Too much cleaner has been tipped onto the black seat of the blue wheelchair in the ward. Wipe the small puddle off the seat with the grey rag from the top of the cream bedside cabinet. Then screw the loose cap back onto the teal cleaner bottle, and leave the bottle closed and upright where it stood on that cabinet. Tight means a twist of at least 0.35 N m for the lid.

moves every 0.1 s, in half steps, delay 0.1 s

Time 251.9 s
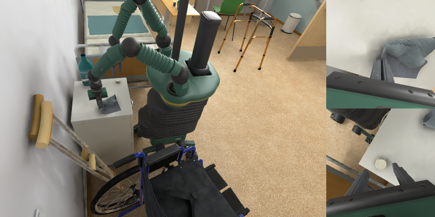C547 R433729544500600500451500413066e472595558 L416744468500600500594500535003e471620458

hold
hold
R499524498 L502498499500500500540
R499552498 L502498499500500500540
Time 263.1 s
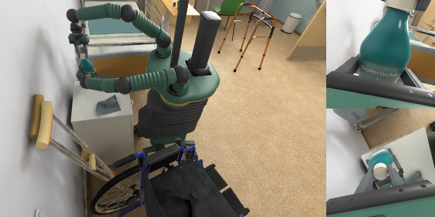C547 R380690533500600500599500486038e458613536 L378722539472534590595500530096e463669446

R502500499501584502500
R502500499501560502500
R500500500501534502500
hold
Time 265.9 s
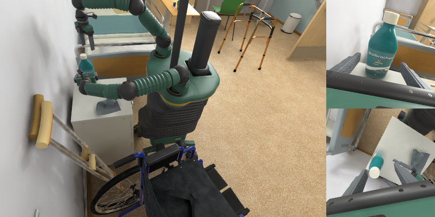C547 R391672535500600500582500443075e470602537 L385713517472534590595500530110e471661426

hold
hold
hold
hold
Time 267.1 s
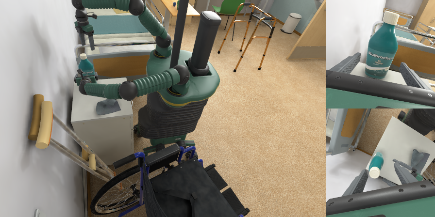C547 R391672535500600500582500443075e470602537 L385713517472534590595500530110e471660426

done
